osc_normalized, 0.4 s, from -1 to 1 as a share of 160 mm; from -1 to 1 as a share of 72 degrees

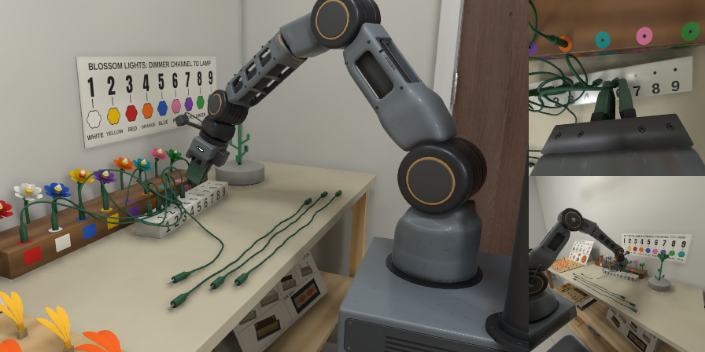R 612 -140 84, 47 2 -88, 3 -100 0, 10. Base. Camera 51 790 366, 37 -89 -25, -92 -38 0

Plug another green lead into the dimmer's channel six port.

[0.009, -0.001, -0.004, 0.000, 0.000, 0.000, 1.00, 0.000, 0.000, 0.000]
